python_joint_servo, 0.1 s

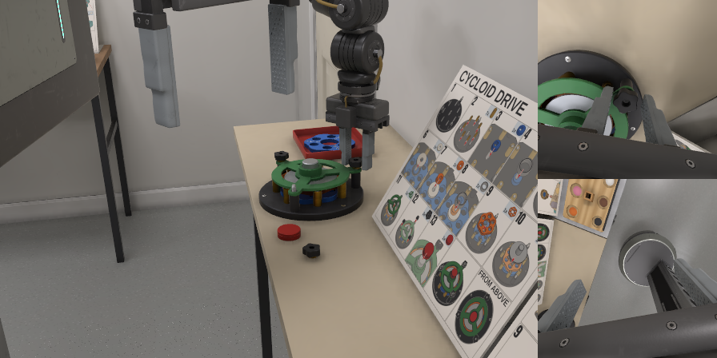R joints 145 28 -122 130 -57 35 -131, 395 -204 377, 0 0 -100, -66 -76 0, 110. L joints 86 54 -107 90 -70 -2 0, 506 442 69, 0 0 -100, 81 -58 0, 36. Torso joints 794. Base. Camera 491 -701 511, -12 91 -38, 99 11 -5
right.servo_j([2.535, 0.490, -2.134, 2.262, -1.002, 0.613, -2.292])
right.gripper.move(0.110)
left.servo_j([1.504, 0.947, -1.863, 1.572, -1.225, -0.038, 0.002])
left.gripper.move(0.036)
torso.move(0.794)
base.move(0.000, 0.000, 0.000)

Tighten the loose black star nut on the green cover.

right.servo_j([2.536, 0.491, -2.134, 2.261, -1.002, 0.613, -2.292])
left.servo_j([1.467, 0.954, -1.798, 1.568, -1.258, -0.057, 0.483])
